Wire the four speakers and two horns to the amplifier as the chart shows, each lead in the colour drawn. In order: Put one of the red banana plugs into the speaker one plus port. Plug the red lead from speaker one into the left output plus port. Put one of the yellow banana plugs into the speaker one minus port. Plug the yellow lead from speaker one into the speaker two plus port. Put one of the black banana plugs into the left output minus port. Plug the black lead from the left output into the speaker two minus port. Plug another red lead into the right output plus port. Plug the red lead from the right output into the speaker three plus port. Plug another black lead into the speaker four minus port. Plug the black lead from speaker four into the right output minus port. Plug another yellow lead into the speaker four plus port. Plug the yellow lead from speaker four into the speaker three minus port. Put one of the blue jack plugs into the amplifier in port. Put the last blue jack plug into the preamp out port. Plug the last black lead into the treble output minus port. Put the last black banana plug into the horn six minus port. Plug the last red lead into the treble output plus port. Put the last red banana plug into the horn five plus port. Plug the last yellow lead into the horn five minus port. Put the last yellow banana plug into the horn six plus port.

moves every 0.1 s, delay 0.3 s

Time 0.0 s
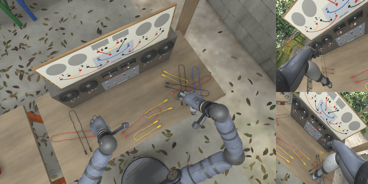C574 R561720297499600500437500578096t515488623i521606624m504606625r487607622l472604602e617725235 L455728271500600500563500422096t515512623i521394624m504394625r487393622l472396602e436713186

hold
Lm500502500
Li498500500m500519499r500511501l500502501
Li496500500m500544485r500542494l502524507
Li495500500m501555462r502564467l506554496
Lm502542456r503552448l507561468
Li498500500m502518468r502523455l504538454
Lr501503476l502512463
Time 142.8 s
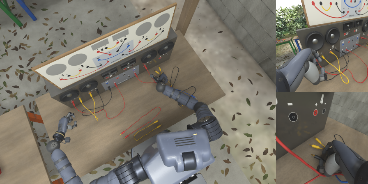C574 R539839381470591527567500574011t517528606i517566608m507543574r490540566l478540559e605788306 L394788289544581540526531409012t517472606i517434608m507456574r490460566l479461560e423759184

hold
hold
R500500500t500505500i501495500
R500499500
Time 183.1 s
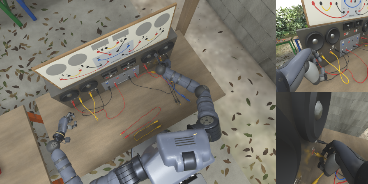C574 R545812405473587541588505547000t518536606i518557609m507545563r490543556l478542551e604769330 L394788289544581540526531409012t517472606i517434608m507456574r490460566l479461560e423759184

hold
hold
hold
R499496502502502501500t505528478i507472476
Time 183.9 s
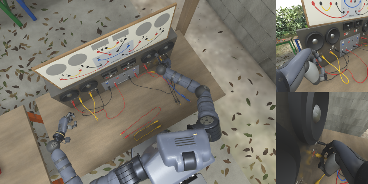C574 R545810406472585544589506546000t517537607i518557609m507545563r490543556l478542551e604770329 L394788289544581540526531409012t517472606i517434608m507456574r490460566l479461560e423759184

R495497509501504501500
R495498509
R496499508501501500500
R497498507
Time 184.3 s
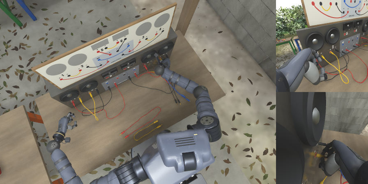C574 R544810408473582550592506540000t515538606i518559609m507545563r490543556l478542551e600770330 L394787289543581540526531409012t517472606i517434608m507456574r490460566l479461560e423759184

Rt509527477
hold
hold
R499499505500499500500t505516490i504481488
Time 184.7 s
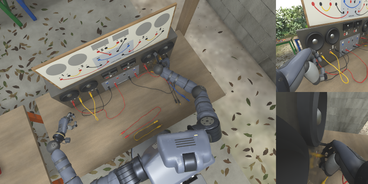C574 R544810409474582551592505539000t514539605i518559609m507545563r490543556l478542551e599770330 L394787289543581540526531409012t517472606i517434608m507456574r490460566l479461560e423759184

R500499502500498500500t499500500i500499500
R500500500500497500500t500499500i500501500
R500501499t500497500i500503500
R501502498500499500500t500496500i499504500
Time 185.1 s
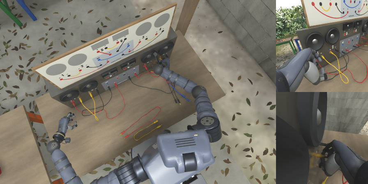C574 R544809408474582550592505540000t515538606i518559609m507545563r490543556l478542551e600770330 L394788289543581540526531409012t517472606i517434608m507456574r490460566l479461560e423759184

R501500497500499500500t501491500i499507499m500499503r500499502l500499501
R503496494i499507499m500499506r500497503l501498505
R505491489500499500500t502495501i500502499r500498506l500499504e512497500
R506485480499494499500m500500506r500499504l501498504e522494498
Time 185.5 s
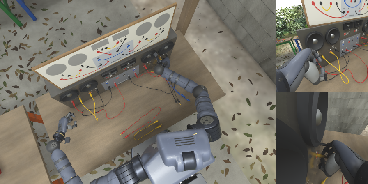C574 R544809408472582550590505542006t515533606i517564609m507545563r490542556l478541551e601770329 L394788289544581540526531409012t517472606i517434608m507456574r490460566l479461560e423759184

R503483474499488498500m500500505r500500503l500499504e526494496
R490496478499481496500t501500500m500499505r500500502l501499504e519496496
R477514486499477495500r500500502l500501503e507500498
R474530493496477494500r500500502l501500502e498502500
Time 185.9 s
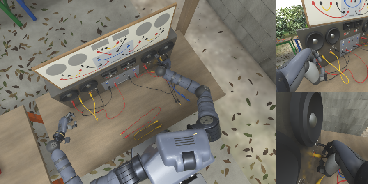C574 R545804400469583547586504550012t516528607i517566608m507544571r490540562l478539556e610769328 L394788289544581540526531409012t517472606i517434608m507456574r490460566l479461560e423759184

R478540496493479492500r500500502e492503500
R484541497492481490500r500500502e490503501
R489538497492483490500e489502502
R493531500494488493500
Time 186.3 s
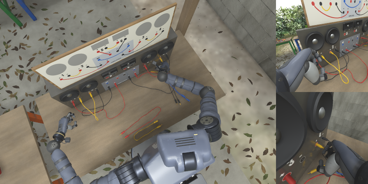C574 R536815395464588531566500576011t517528606i517566608m507543574r490540564l479539560e610769328 L394788289544581540526531409012t517472606i517434608m507456574r490460566l479461560e423759184

R496519501497493496500
R499509500
R500502499500499500500
hold
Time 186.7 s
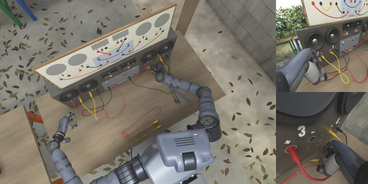C574 R532828394470594517550500586011t517529606i517566608m507543574r490540566l479539560e606770328 L394788289544581540526531409012t517472606i517434608m507456574r490460566l479461560e423759184

hold
R498501504500499500500
R496502507500498500500
R495506506501497500500
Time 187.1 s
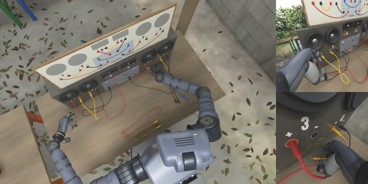C574 R532829394470594517550500587011t517529606i517566608m507543574r490540566l479539560e606770328 L394788289544581540526531409012t517472606i517434608m507456574r490460566l479461560e423759184

R497511504501497500500
R499516501500497500500
R500517500500496500500
R500516499
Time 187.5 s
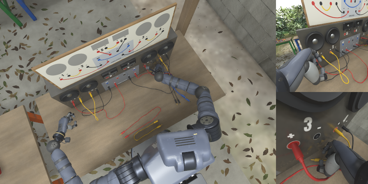C574 R531832396470594516546500589011t517529606i517566608m507543574r490540566l479539560e604771328 L394788289544581540526531409012t517472606i517434608m507456574r490460566l479461560e423759184

R500513499
R500509500
R500506500
hold
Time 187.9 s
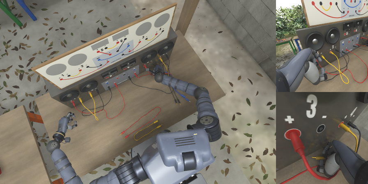C574 R530838396469594515543500590011t517528606i517566608m507543574r490540566l479539560e602773327 L394788289544581540526531409012t517472606i517434608m507456574r490460566l479461560e423759184

hold
Rt500504500i501495500
Rt500505500
Ri501495500
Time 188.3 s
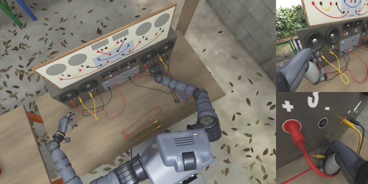C574 R530840396469594515543500590011t518528606i517566608m507543574r490540566l479539560e602773326 L394788289544581540526531409012t517472606i517434608m507456574r490460566l479461560e423759184

Ri500495500
R501501501i500495500
Rt499502500i500495500
Rt500503498i501495498
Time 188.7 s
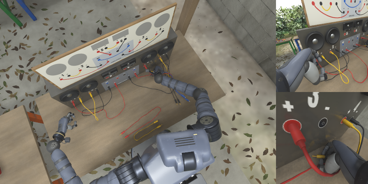C574 R530840396469594515543500590004t518532607i518559608m507543574r490540566l479539560e602773326 L394788289544581540526531409012t517472606i517434608m507456574r490460566l479461560e423759184

Rt501515492i503486491m500500498r500501498l500501498
Rt502524485i505479484m500500497r500500497l500500497
Rt502526483i505478483m500500497l501500497
Rt501522487i504481487m500500497r500500497l501500497
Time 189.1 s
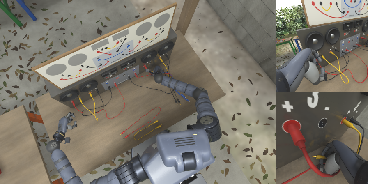C574 R530840396469594515543500590001t519533606i519555607m507543573r490541565l479539559e602773326 L394788289544581540526531409012t517472606i517434608m507456574r490460566l479461560e423759184

Rt501518490i503484490m500500497r500500497
Rt500513493i502487493m500500497l500500498
Rt500514493m500500497r500500497l500500498
Rt501517491i503484491m500500497l500500498
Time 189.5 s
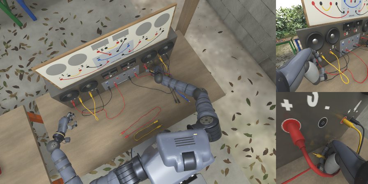C574 R530840396469594515543500590000t519535606i519555607m507543569r490540561l479539555e602773326 L394788289544581540526531409012t517472606i517434608m507456574r490460566l479461560e423759184

Rt501519488i502482488m500500497r500501497l500501498
R501498500t502523485i504479485m500500497l500501498
R502492499t502525483i505477483m500501498e505495503
R504481497499504502500i505478483m500501498r499501499l500501499e509493504
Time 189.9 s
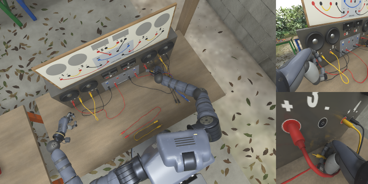C574 R530840396469594515543500590000t519534607i519555608m507543565r490541558l479540553e602773326 L394788289544581540526531409012t517472606i517434608m507456574r490460566l479461560e423759184

R506469494498510504500t501521487i504481487m500501498r499501498l500501499e511493503
R506461489497516505500t501517490i503484490m500501498l500501498e510495502
R506456484497521506500t501515492i503486492r500501498e506497501
R503458482497525508500t501518489i503484489r500502499l500501499e498501500
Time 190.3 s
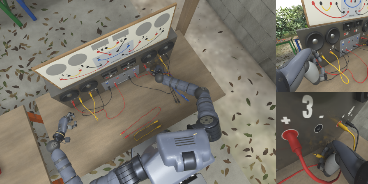C574 R532832395468593516549502587000t519535607i519555608m507544563r490541556l478541552e605771327 L394788289544581540526531409012t517472606i517434608m507456574r490460566l479461560e423759184

R499465483498529510500t502520487i504481487e489505499
R494476491498529510500t502523485i505479485m500500501l500500501e479507500
R489488502499525509500t502525483i505478482r500500501e471507501
R487498510500518506500t503527481i506476480e472504502
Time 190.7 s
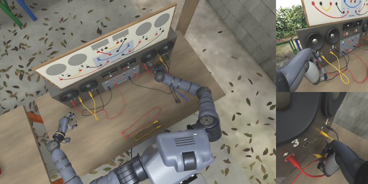C574 R533813387463589527579515560000t518534607i519555608m507545562r490543555l478542550e605771327 L394788289544581540526531409012t517472606i517434608m507456574r490460566l479461560e423759184

R489503512
R494502510500502500500t502523485i505479484m500500499
Rt501519488i504482487m500501498r500501498l500501499
Rt501515492i503486491
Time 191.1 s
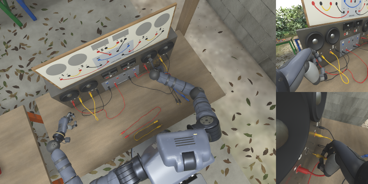C574 R528812392464587534589521542000t518535607i519555608m507545563r490543556l478542551e595773328 L394788289544581540526531409012t517472606i517434608m507456574r490460566l479461560e423759184

Rt501513492i503487492r500501499
Rm500500501
hold
R500501500
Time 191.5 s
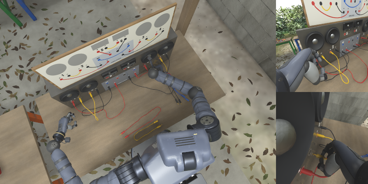C574 R528812392464587534589521542001t518534607i519555608m507546561r490544554l477543550e594773329 L394788289544581540526531409012t517472606i517434608m507456574r490460566l479461560e423759184

Rm500499501r500499501l501499501
hold
hold
R500499500
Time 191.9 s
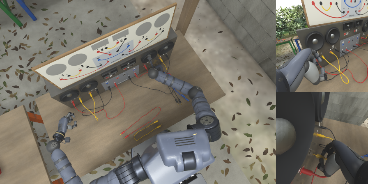C574 R528813392464587534589521542001t518534607i519555608m507545562r490543556l478542551e594773328 L394788289544581540526531409012t517472606i517434608m507456574r490460566l479461560e423759184

R500499502500501500500
R500498504499502500500
R499498505
R498499505
R498500504501500500500
R498499504
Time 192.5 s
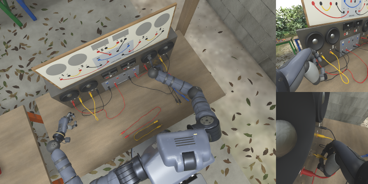C574 R528812393464587534589521540001t518534607i519555608m507545562r490543556l478542551e593772329 L394788289544581540526531409012t517472606i517434608m507456574r490460566l479461560e423759184

R498498504502501501500
R498497504503501502500
R498496503504501502500
Rt502517491i504485490
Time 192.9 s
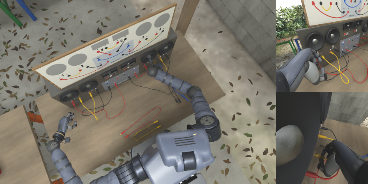C574 R527812396464586535589521540001t518534607i519555608m507545562r490543556l478542551e591772329 L394788289544581540526531409012t517472606i517434608m507456574r490460566l479461560e423759184

Rt502519489i504482488
Rt503522486i505480486
Rt503524484i505479484
Rt505530478i507474477
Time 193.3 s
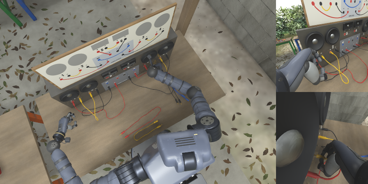C574 R527811396463585538589521540001t517534607i519555608m507545562r490543556l478542551e592772329 L394788289544581540526531409012t517472606i517434608m507456574r490460566l479461560e423759184

R498497503502501501500t505531476i507472475
R497496505504502502500t505531475i507472474
R495496507504503502500
R495497509504504501500i508470473
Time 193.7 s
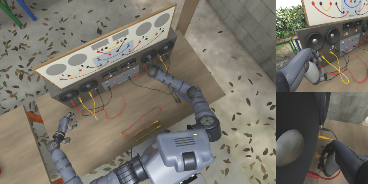C574 R527811396463585539589521540000t517535607i519555608m507545562r490543556l478542551e591772329 L394788289544581540526531409012t517472606i517434608m507456574r490460566l479461560e423759184

R494497509
R494497509501502501500
R495498510
R495498510
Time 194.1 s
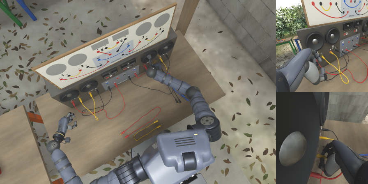C574 R525810398464582544591520537000t515537606i518557609m507545562r490543556l478542551e589773329 L394788289543581540526531409012t517472606i517434608m507456574r490460566l479461560e423759184

hold
R496498509501500500500
hold
hold
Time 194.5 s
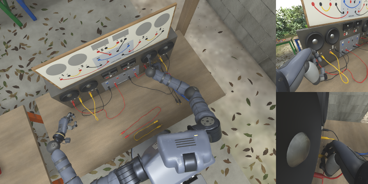C574 R525810399464582545591521535000t513538605i518558608m507545562r490543556l478542551e587772329 L394787288543581540526531409012t517472606i517434608m507456574r490460566l479461560e423759184

R495498508
hold
R494497509
R494496510501501501500
R495497510
R496498509500500500500
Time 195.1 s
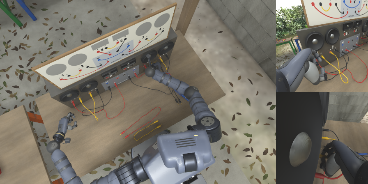C574 R525810399465582545591520535000t512539605i518558608m507545562r490543556l478542551e587772329 L394787289543581540526531409012t517472606i517434608m507456574r490460566l479461560e423759184

R498499507
R497500507
hold
R496500506
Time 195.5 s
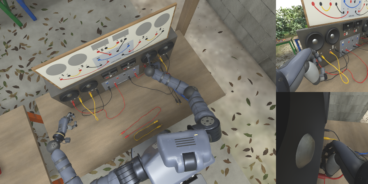C574 R524810400465582545592520534000t512539605i518558608m507545562r490543556l478542551e586772330 L394787289543581540526531409012t517472606i517434608m507456574r490460566l479461560e423759184

R496499506
hold
R497499507
hold
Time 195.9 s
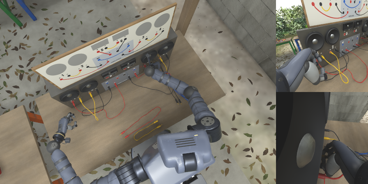C574 R524810400465582545592520534000t512539605i518558608m507545562r490543556l478542551e586772330 L394787289543581540526531409012t517472606i517434608m507456574r490460566l479461560e423759184

hold
R498499504501499501500t510525481i507470477m500500501r500500501l500500501
R499499502500497501500t508513493i504483489m500499505r500499504
R500500500500497500500t506497500i500500497m500498508r500498509l501498504
R500500499500498500500t505490501i499508499m499500506r500499506l501498507
Rt505489501i499509499m499501505r500499504l501498506
